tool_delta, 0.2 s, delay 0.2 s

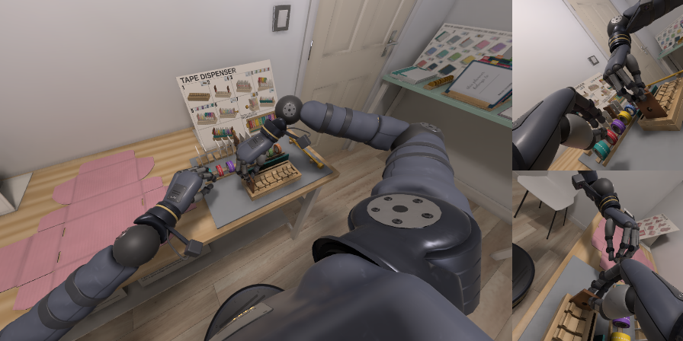R -20 411 339, -10 99 -6, -89 -12 -45, 1, tips 15 38 124, 24 54 126, 6 54 125, -11 43 56, -22 42 51. L -132 395 300, 26 70 66, -24 71 -66, 5, tips 15 -36 125, 21 -57 125, 4 -57 126, -13 -58 122, -28 -59 109. Base. Head -34 49. Camera 514, 0 75 66, 100 0 0

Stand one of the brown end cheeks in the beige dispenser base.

R500500500500500500505t500497500i500503500m500503500r500500500l501499500 L500500500500500500499t500500500i500500500m500501499r500499500l500500500 E500500
